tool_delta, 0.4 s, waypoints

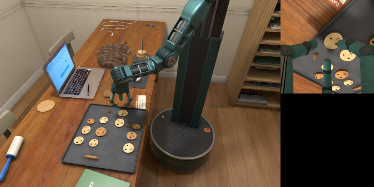R -120 750 771, -3 100 -1, 11 -1 -99, 46, tips 0 -31 152, 27 16 152, -27 15 152. Base. Camera 827, -1 67 75, 100 2 0

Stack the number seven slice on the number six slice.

R500521525502503509501t500500500i500500500m499500500 B500500500
